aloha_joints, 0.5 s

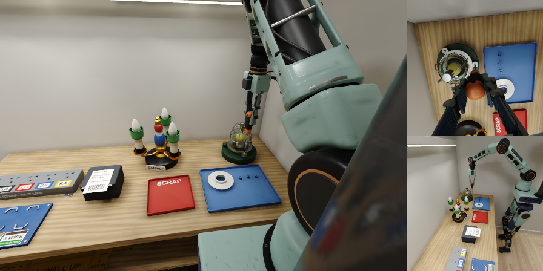R joints -10 47 -35 79 29 63 49, 602 -116 240, 0 0 -100, -98 -19 0, 31. Torso joints 453. Base. Camera -87 187 580, 85 -13 -51, -14 -99 2
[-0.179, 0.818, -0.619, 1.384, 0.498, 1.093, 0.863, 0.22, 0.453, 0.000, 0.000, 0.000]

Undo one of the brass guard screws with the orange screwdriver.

[-0.311, 0.906, -0.867, 1.389, 0.710, 1.168, 1.916, 0.00, 0.453, 0.000, 0.000, 0.000]
